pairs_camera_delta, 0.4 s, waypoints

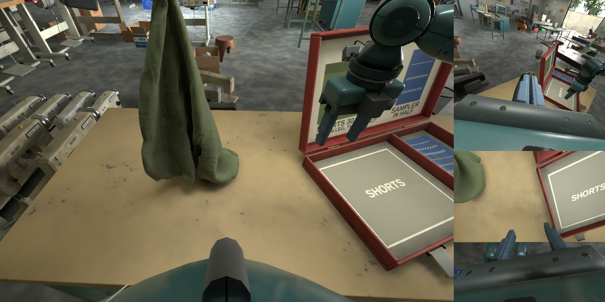R 224 -29 416, -1 70 71, 98 -12 13, 59. L -114 -248 300, 70 -29 65, 68 52 -51, 4. Base. Head 0 45. Camera 535, 0 -71 -71

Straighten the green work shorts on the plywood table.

R: position x=+0 y=+0 z=+0 | L: position x=+6 y=-27 z=-24 rotation rx=+2.8 ry=+1.4 rz=-3.3 grip=-4 | base forward=+0 left=+0 turn_left=+0.0 | head pan=+0.0 tilt=-0.1
